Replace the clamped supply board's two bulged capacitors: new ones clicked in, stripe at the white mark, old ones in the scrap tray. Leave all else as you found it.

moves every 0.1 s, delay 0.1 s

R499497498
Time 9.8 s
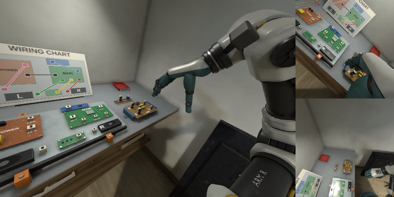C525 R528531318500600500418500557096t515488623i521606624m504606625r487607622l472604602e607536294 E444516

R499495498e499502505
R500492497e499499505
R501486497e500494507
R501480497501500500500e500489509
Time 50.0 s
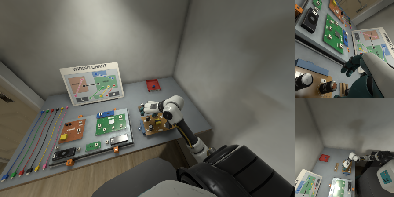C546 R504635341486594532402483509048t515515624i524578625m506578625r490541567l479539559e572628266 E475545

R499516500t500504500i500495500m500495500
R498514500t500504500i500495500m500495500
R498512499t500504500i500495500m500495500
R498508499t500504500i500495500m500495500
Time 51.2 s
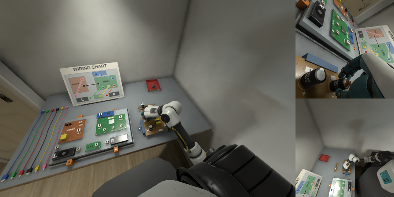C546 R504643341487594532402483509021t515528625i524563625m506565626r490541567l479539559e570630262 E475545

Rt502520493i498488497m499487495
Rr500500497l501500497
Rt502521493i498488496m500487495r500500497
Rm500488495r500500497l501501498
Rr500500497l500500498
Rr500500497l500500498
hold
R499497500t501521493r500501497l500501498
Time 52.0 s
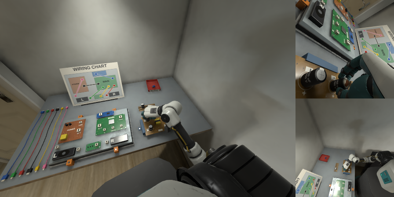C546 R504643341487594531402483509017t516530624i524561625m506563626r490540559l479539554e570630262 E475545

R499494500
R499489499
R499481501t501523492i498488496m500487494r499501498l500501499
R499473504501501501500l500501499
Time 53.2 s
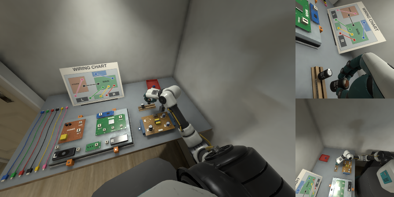C546 R506632376488593536412473540017t515530624i525560625m507563626r490543556l478542551e562626285 E475545

R505501573503520507500
R505502573502520507500
R505503570503519506500t504524491i497489496
R504504566502518506500
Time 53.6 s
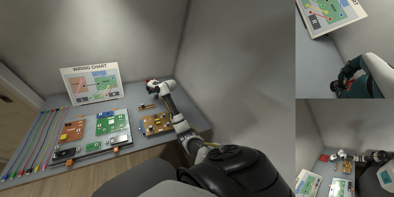C546 R508633404490591540427465559017t515530624i525560625m507562625r490543556l478542551e550620298 E475545

R504506560503517506500
R503508555503516506500
R503510548503514505500
R502509541502512504500
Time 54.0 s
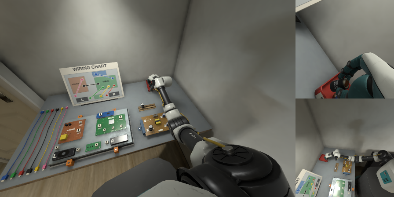C546 R510636423491589544442459571017t516529624i524560625m507562625r490543556l478542551e542613307 E475545

R502507532502509503500
R501504523501507502500
R500502512501504501500
hold
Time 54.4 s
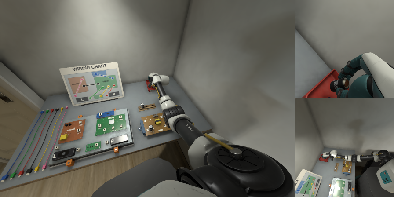C546 R511639436492589546452456576017t516529624i524560625m507562625r490543556l478542551e534601317 E475545

hold
hold
hold
hold
R500498498
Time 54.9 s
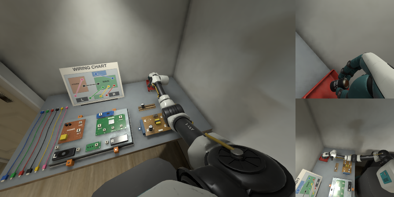C546 R511639436492588546453456576017t516529624i524560625m507562625r490543556l478542551e533601317 E475545

R500497497
hold
hold
hold
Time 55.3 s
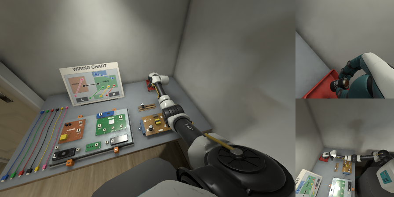C546 R511639436492588546453456576017t516529624i524560625m507562625r490543556l478542551e534602316 E475545

R500500499
R500503499
R500508499
R499512499
R499514499
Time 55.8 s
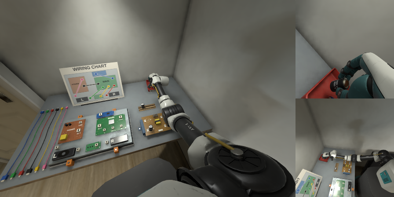C546 R511641436492588546453456576017t516529624i524560625m507562625r490543556l478542551e533601317 E475545

R499514499
R499510499
R499506498
hold
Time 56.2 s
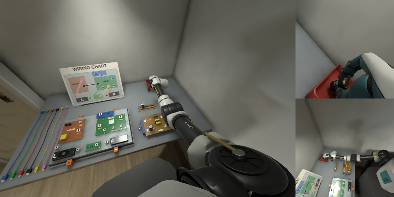C546 R511647436492588546453456576017t516529624i524560625m507562625r490543556l478542551e532599318 E475545

R500499498
hold
hold
hold
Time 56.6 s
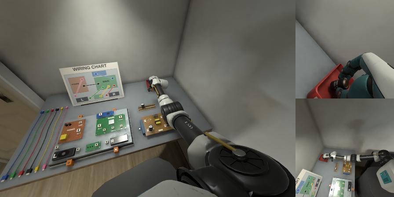C546 R511648437492588546453456576017t516529624i524560625m507562625r490543556l478542551e532598318 E475545

hold
hold
R499496498
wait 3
R500497497t502519494i498492497m499491496
R500496497t500506498i499497499m500497499
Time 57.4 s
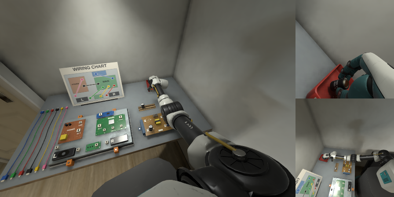C546 R511647437492588546453456576017t516529624i524560625m507562625r490543556l478542551e532598318 E475545

R500495498t500499500i500501500m500501500
R500494498t500497500i500503500m500503500
R500490498t500496500i500505500m500505500
R499486497t500484500i501519500m500517500r500500503l500499501
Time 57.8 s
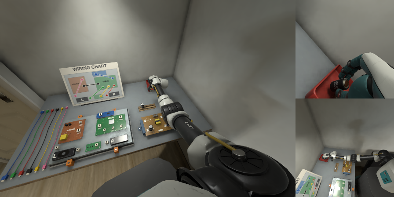C546 R511646436492588546453456576024t516526624i524564625m507565625r490543556l478542551e532599318 E475545

R498479493499499499500t500483500i500520500m500519500r500499504l501498505
R496475486498497498500t500488500m500514500r500498507l500499504
R492474473495493496500i499506500r500499504l500499503
R488479459492489494500m499500500r500501503l500500502
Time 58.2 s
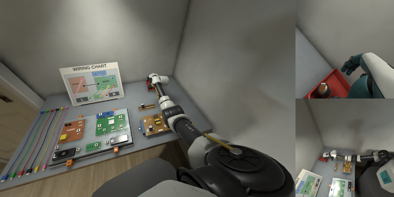C546 R510638432493590544449459576057t515511624i524583625m507583626r490541562l478540555e535605314 E475545

R484486446489485492500r500500502
R482492437487482491500r500500502l500500502
R480497432486480492500
R479499431485479492500r500500502l500500502
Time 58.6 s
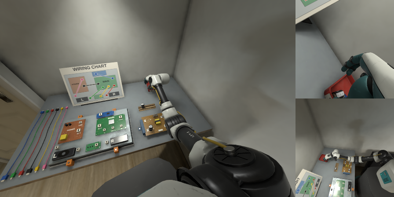C546 R504635410496596529430476568057t515511624i524583626m506583626r490541564l478540557e538614306 E475545

R478500431485479493500
R478501432485479494500r500499501l501500501
R480503436486480496500r500499501
R484504445487483497500l501499501
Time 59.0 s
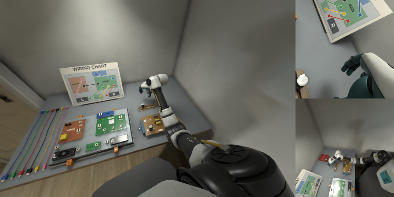C546 R498636388498599513415492552057t515511624i524583626m506583626r490541566l478540559e538619301 E475545

R487504459490487498500
R491502473493491499500
R495501486
R497499494498498500500
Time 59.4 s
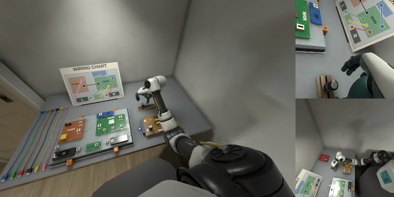C546 R494637373500600501408499539057t515511624i524583626m506583626r490540566l479539560e536622297 E475545

hold
R499498499
hold
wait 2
R500500499
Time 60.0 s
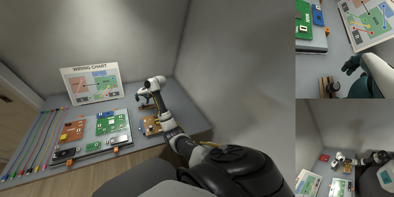C546 R493637373500600500408500539057t515511624i524583626m506583626r490540566l479539560e536621297 E475545

hold
hold
R499498499
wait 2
R499500499t500505500i500495500m500494500
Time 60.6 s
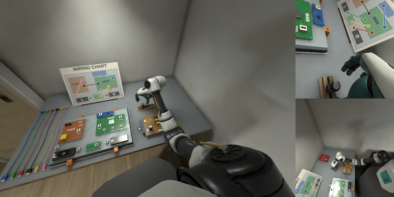C546 R493638373500600500408500539057t515511624i524583626m506583626r490540566l479539560e536621297 E475545

R500503499
R500507499t500505500m500494500
R500511498t499504500i500495500m500494500
R499513498t499504500i500495500m500494500
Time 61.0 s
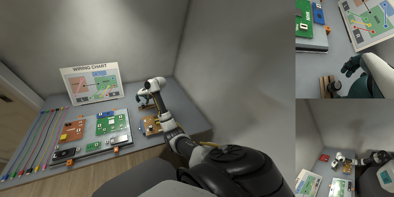C546 R494640373500600500408500539047t516515624i524579626m506576626r490540566l479539560e536622296 E475545

R499514498t500504500i500494500m500494500
R499513499t500504500i500494500m500494500
R499511499t500504500i500494500m500494500
R499507499t500504500i500494500m500494500
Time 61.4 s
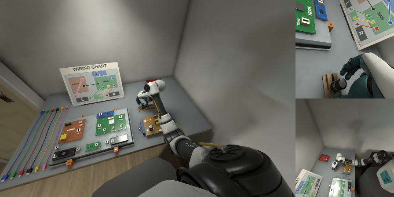C546 R493645373500600500408500539035t515520624i524571626m506569626r490540566l479539560e536623294 E475545

R500504499t500504500i500494500m500494500
Rt500504500i500494500m500494500
Rt500505500i500494500m500494500
Rt500505500i500494500m500494500
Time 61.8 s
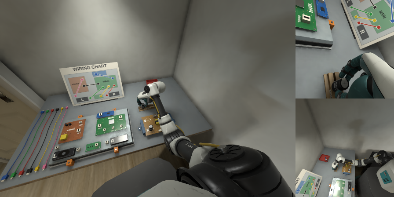C546 R493647373500600500408500539023t515524624i524564626m506561626r490540566l479539560e537624294 E475545

Rt500505500i500494500m500499499
Rt500502500i500497500m500497499
Rt501511497i499495498m500494497r500500499l500500499
Rt502519494i498491496m500489495r500500497l500500497
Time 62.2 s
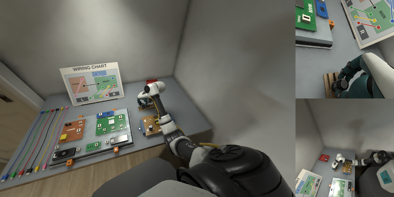C546 R493647373500600500408500539019t515526625i524560626m506560626r490540566l479539560e537623294 E475545

Rl501500497
Rt501519495i499490497m499489496r500500497
Rr500500497l501501497
Rr500500497
Rr500500497
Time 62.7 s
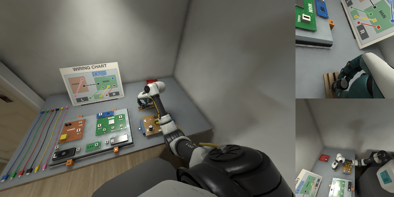C546 R494647373500600500408500539016t515527624i525559626m506558626r490540562l479539555e537624294 E475545

Rm500491496r500500497l500500498
R499497499
R499495499r500501497l500500498
R499490497
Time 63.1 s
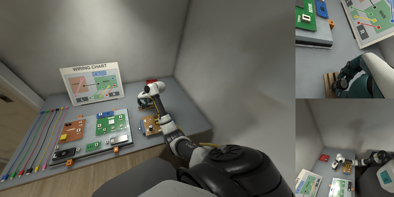C546 R494647373500600500408500539016t515527625i525559626m506558626r491540559l479540553e537624294 E475545

R500483496
R503477489r499501499l500501499
R506473479499499500500
R510476464
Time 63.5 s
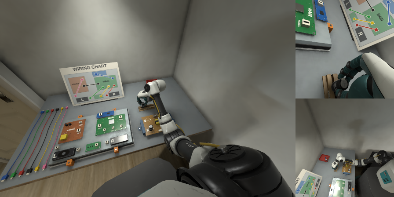C546 R494642372500600500408500539016t515527625i525559626m506558626r490541557l479540552e537623294 E475545

R514480451498499500500t502520494i497490496r500501499l500501499
R516489444498499499500t502523493i497489496m500489495
R516496444498499499500t503525492i497487495m500488494r500502499
R512504453498499500500t503526491
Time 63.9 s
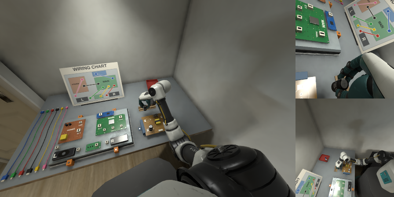C546 R499635356500600499407500538016t515527625i524559626m506558626r490542556l478541551e545628287 E475545

R509509466498499500500
R505510479
R502509490t502519495i497490497m499491496
R500505497
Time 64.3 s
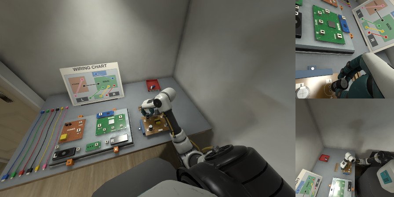C546 R503638342500600497407501537016t515528624i525559626m506558626r490543556l478542551e553631275 E475545

R499502499
Ri498489496
hold
hold
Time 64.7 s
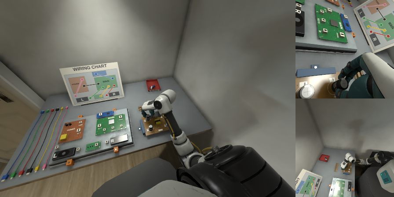C546 R503640341500600497407501536017t516527625i524560626m506558626r490543556l478542551e553631275 E475545

R499499500
R498501500500499500500
R498502500
R498504500499498501500
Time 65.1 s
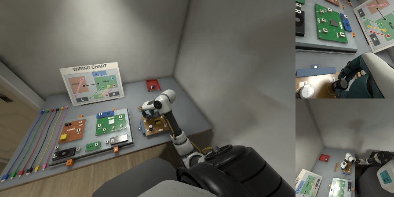C546 R503640342500600497407501536017t516527625i524559626m506558626r490543556l478542551e553631275 E475545

R499504500
R500505500
R499504499500499500500
R499505499
